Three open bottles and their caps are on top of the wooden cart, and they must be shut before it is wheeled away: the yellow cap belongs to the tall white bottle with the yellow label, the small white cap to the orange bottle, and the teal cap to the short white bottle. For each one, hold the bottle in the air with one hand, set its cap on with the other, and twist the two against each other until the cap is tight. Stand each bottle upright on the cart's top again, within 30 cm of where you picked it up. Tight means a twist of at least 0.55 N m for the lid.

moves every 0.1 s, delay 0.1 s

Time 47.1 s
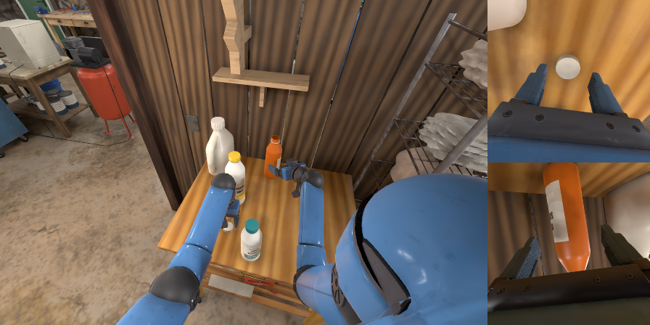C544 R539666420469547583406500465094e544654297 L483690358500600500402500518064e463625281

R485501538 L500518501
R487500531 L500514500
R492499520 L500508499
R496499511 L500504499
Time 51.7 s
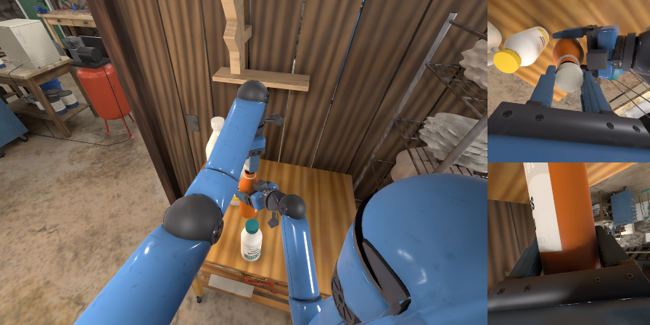C544 R500652373446547570421500439075e539659260 L504620368500600500530500405040e477583296

hold
R500499499
hold
L500498499
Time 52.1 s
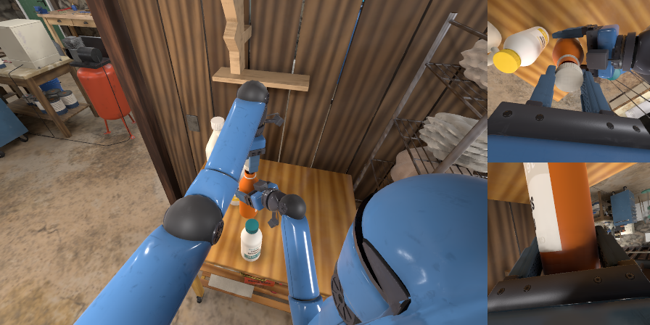C544 R500652373446547570421500439075e539659260 L504619368500600500530500404040e477583296

hold
L500499499
hold
hold
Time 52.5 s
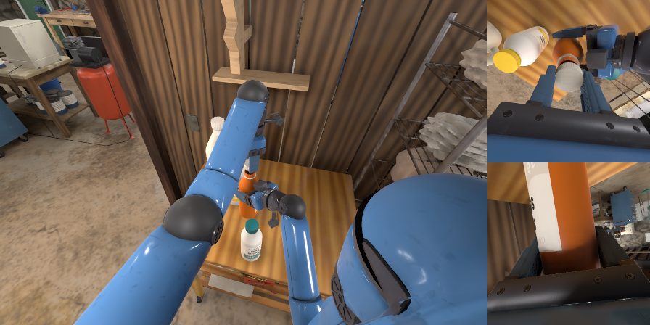C544 R500652373446547570421500439075e539659260 L504619368500600500530500404040e477583296

L499504500
L498509500501500501500
L499510499
L500510499
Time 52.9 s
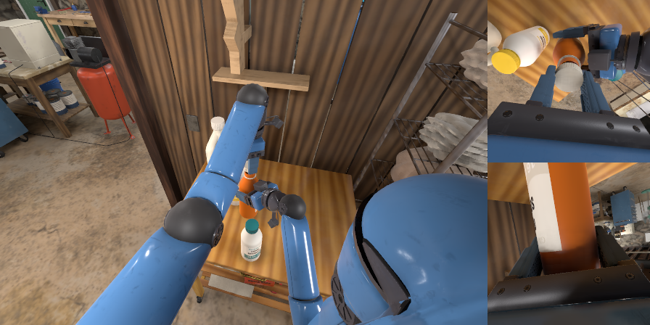C544 R500652373446547570421500439075e539659260 L504622368499600501529501404040e477586295

L500510500
L500509500
L500507499
L499506499
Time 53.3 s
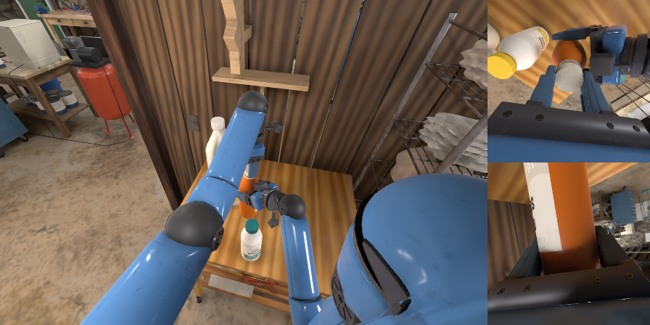C544 R500652373446547570421500439075e539659260 L504627368499600501530501404040e477588295

hold
hold
hold
L500501499500516500500
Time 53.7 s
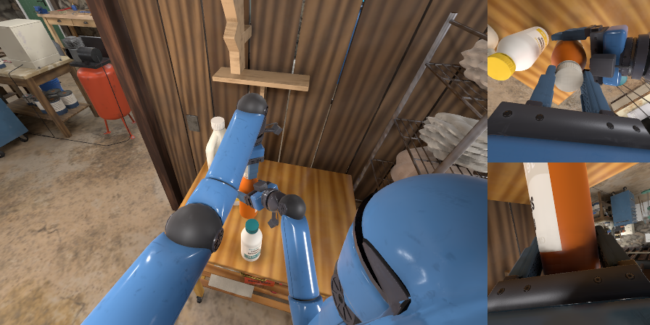C544 R500652373446547570421500439075e539659260 L504627368499600501526501403040e477588295

L500501499500533500500
L500501499500544501500
L500501499499551501500
L500501500499554500500
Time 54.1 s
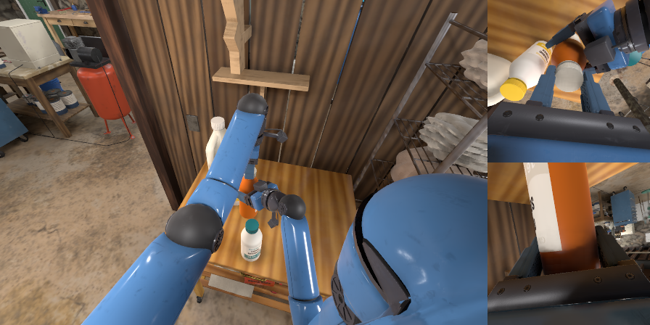C544 R500652373446547570421500439075e539659260 L504627368499600501467500405040e477588295

L500501499500554500500
L499501499500554500500
L500501499500555501500
L500501499500555501500
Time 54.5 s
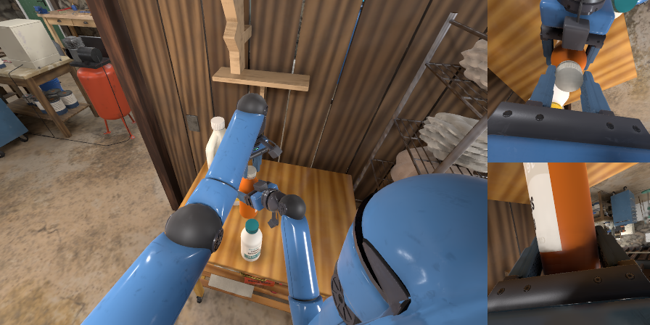C544 R500652373446547570421500439075e539659260 L504627368499600501404500471040e477588295

L500501499500554501500
L500501500499554501500
L500501500499554501500
L500501499500554500500
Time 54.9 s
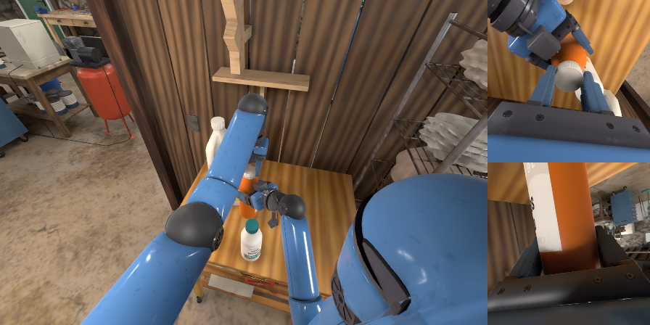C544 R500652373446547570421500439075e539659260 L504627368499600500409499542040e477587295

L500501499500554500500
L500501499500554501500
L500501499500554501500
L500501499500554500500
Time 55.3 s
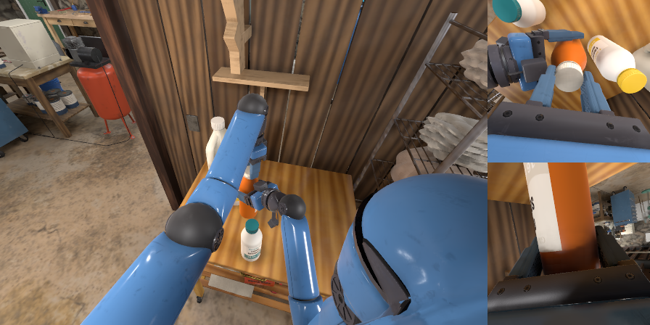C544 R500652373446547570421500439075e539659260 L504628368499600501470499595040e477588295

L500501499500554500500
L500501499500554501500
L500501499500554501500
L500501499500554500500
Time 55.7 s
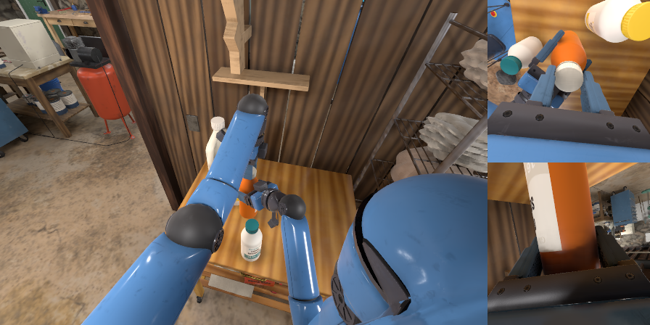C544 R500652373446547570421500439075e539659260 L504628368499600501559500580040e477588295

L500501499499553500500
L500501499500544500500
L500501499500535500500
L500501499500526501500
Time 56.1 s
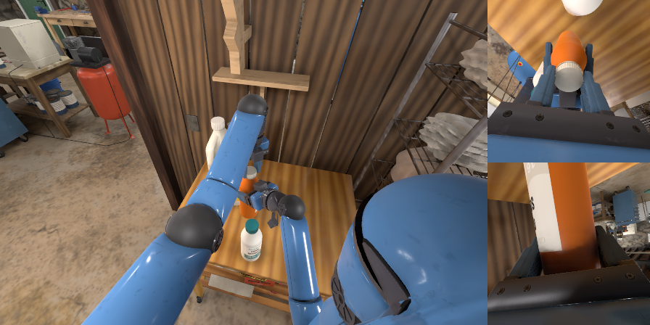C544 R501652373449547571419500441075e539659259 L504628368499600501594500533040e477588295

L499501499500519500500
L500501499500512500500
hold
R499498498500496501500 L500501499
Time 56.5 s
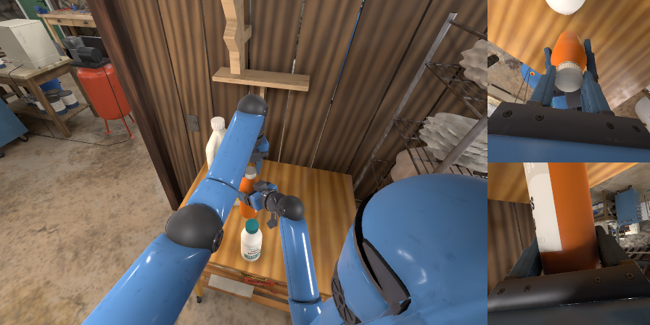C544 R501652373449547572419500442075e539659259 L504628368499600501597500523040e477588295

hold
L500501499500504500524
hold
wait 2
R500498499
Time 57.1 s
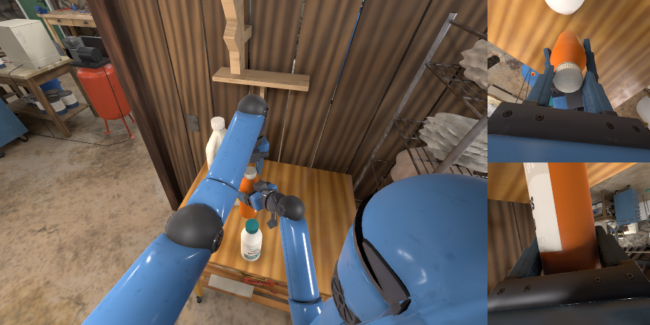C544 R500652373446547570421500439075e539659260 L504628368499600501598501522060e477589295

hold
L500498499
L500491499
R501499499 L499485499
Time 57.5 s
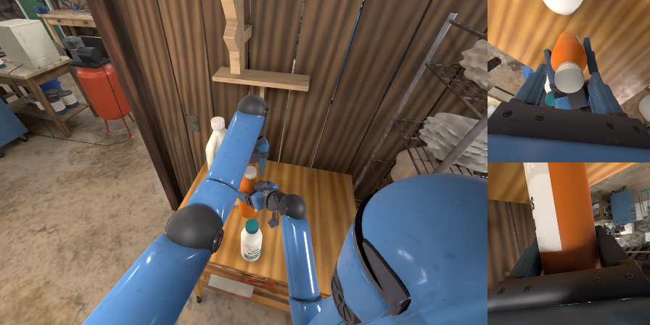C544 R500652373446547570421500439075e539659260 L504627368499600501598500520064e477588295

R503501502500499500500 L496483499501500500500
R507506505500498500500 L492485500503500499500
R511514509500498500500 L484488507509500497500
R512522511500497500500 L476489513515500495500
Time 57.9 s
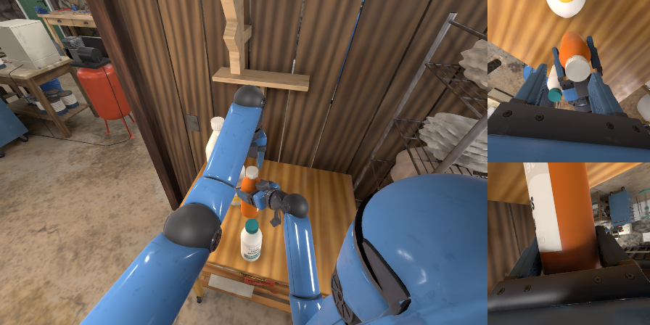C544 R503656375444547568422500437075e539659262 L500620370502600508598497520064e474592295

R509524508 L467489512517500495500
R505521503500499499500 L462489508516500496500
R502515499 L469491503511500498500
R500509499499500500519 L480494501507500499500
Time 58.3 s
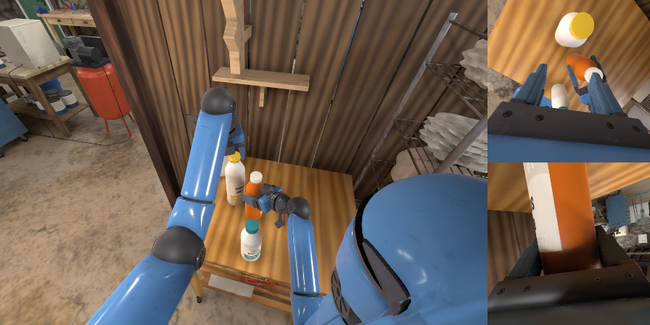C544 R506666378443547567424500435075e539659261 L485615374508595531597486518064e466606292

L492497500
R501500499500500500500
L501499500
hold
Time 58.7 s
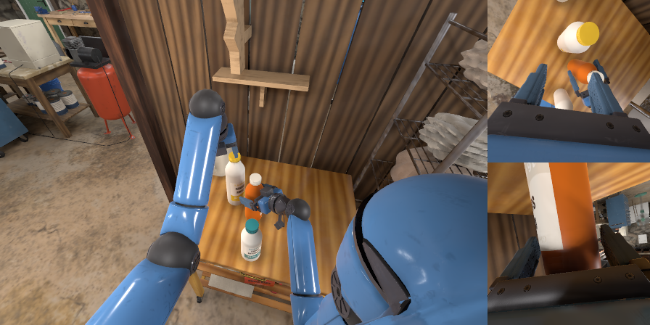C544 R506667378443547567424500435094e538659261 L483615374508594533597486517064e464608292

hold
hold
hold
R500500500
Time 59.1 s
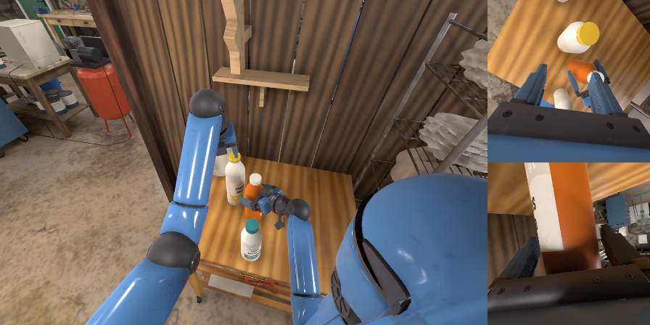C544 R506667378443548567424500435094e538659261 L483615374508594533597486518064e464608292

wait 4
R505499493
R513498485501501500500
R523495473501502500500
R522494473
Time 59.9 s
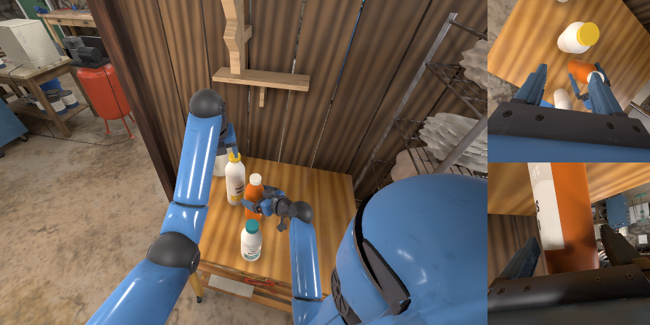C544 R510666373443547568423500436094e538659254 L483615374508594533597486518064e464607292

R510497486
hold
hold
R500500501
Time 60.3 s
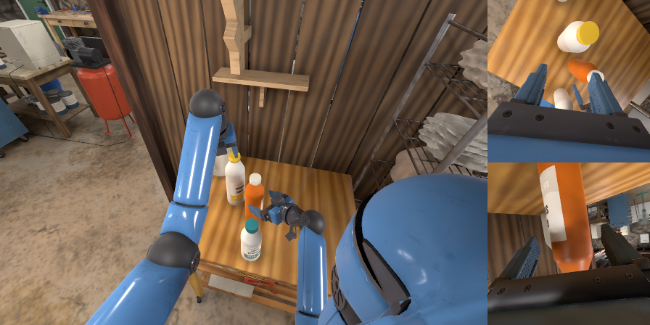C544 R514665368444547568423500436094e537658251 L483615374508594533597486518064e464607292

R501498500
R501493499
R502486498
R507473498
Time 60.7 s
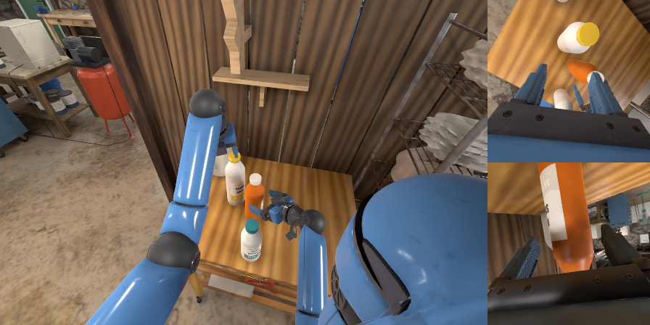C544 R515663367444547568423500436094e536658252 L483615374508594533597486518064e464607292

R512463499
R518458502
R523456504
R525459506
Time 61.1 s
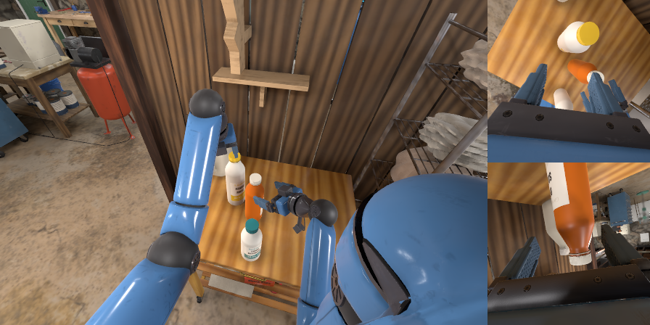C544 R521647368444547568423500436094e538659263 L483615374508594533597486518064e464608292

R525466507
R520477506
R513486504
R505493502
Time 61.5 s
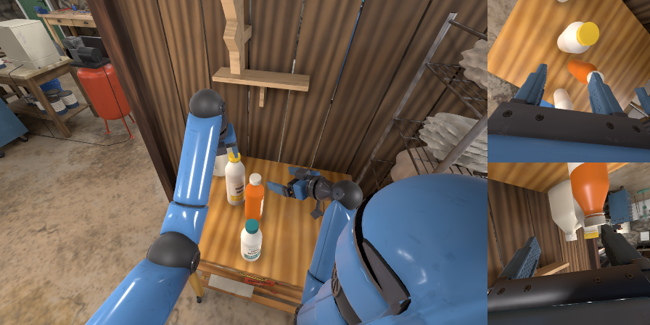C544 R531634370444547568423500436094e542659275 L483615374508594533597486518064e464607292

R501498501
hold
hold
hold
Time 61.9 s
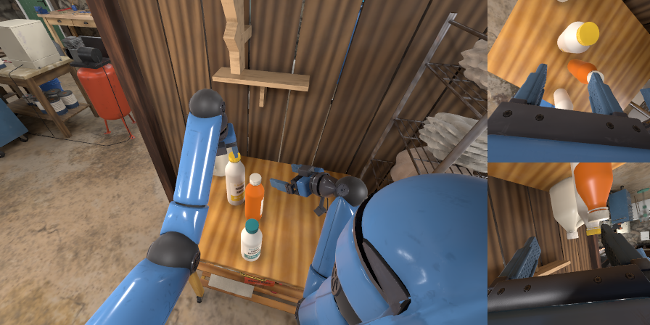C544 R532633371444547568423500436094e543659276 L483615374508594533597486518064e464608292

hold
hold
hold
hold
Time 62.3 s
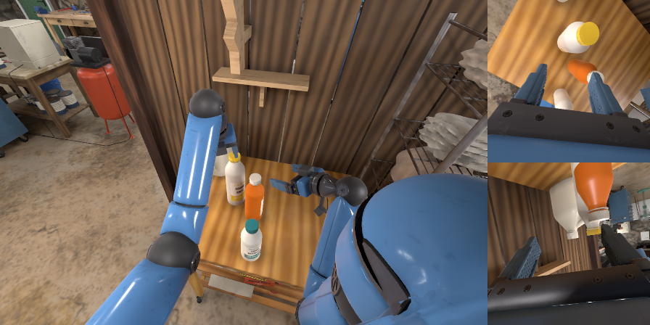C544 R532633371444547568423500436094e543659276 L483615374508594533597486518064e464607292

hold
hold
hold
hold
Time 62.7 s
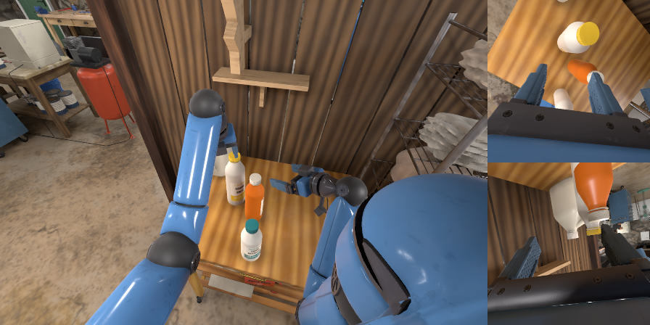C544 R532633371444547568423500436094e543659276 L483615374508594533597486518064e464607292

done
